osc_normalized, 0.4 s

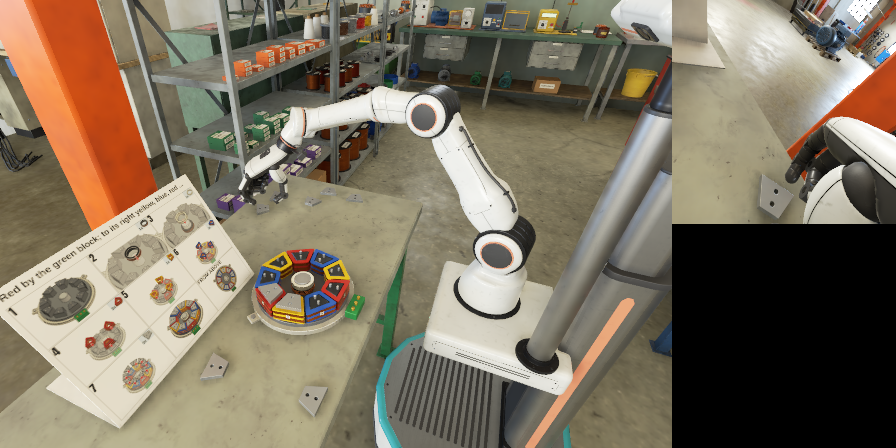R 776 -52 24, 2 1 -100, 84 55 2, 33, tips 22 29 161, 22 104 162, 9 62 105, -14 57 94, -30 56 85. Base. Camera 166 790 660, 32 -75 -58, -92 -39 0

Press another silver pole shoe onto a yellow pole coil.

[-0.003, 0.007, -0.005, 0.000, 0.000, 0.000, 0.51, 0.000, 0.000, 0.000, 0.000, 0.000, 0.000, 0.000, 0.000, 0.000, 0.000, 0.000, 0.000, 0.000, 0.000, 0.000, 0.000, 0.000, 0.000]
